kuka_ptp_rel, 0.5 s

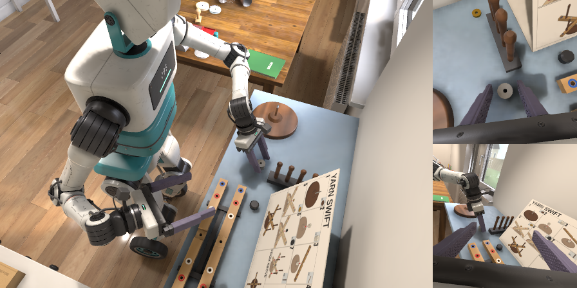R joints -33 7 57 144 -73 79 -63, 310 -264 1049, 75 64 -19, 66 -72 19, 128. L joints 57 19 -76 106 -141 87 59, 473 -2 857, 40 -14 -91, -35 -94 0, 56. Torso joints 384. Base. Camera 435 -624 1810, -12 57 -81, 98 22 1

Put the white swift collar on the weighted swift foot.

L: PTP_REL {A1 -0.10, A2 -0.22, A3 -0.08, A4 -0.19, A5 -0.19, A6 0.14, A7 0.36}
L: GRIP(16.2)
